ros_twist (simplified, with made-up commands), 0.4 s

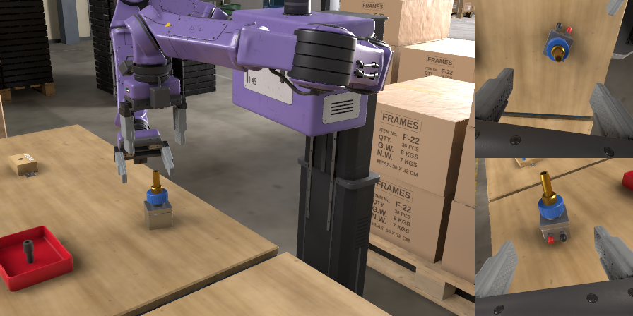R 433 -20 77, 19 91 -37, 98 -20 0, 94. L 458 94 188, 0 0 -100, -100 1 0, 94. Base. Camera 823 985 520, -49 -79 -36, -85 53 0

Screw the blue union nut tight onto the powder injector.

right_twist: {linear: {x: -0.010, y: -0.041, z: 0.029}, angular: {x: -0.15, y: 0.02, z: 0.00}}
right_gripper: {position: 0.094}
left_twist: {linear: {x: 0.008, y: 0.046, z: 0.042}, angular: {x: 0.00, y: 0.00, z: 0.00}}
left_gripper: {position: 0.094}
cmd_vel: {linear: {x: 0.000, y: 0.000}, angular: {z: 0.000}}
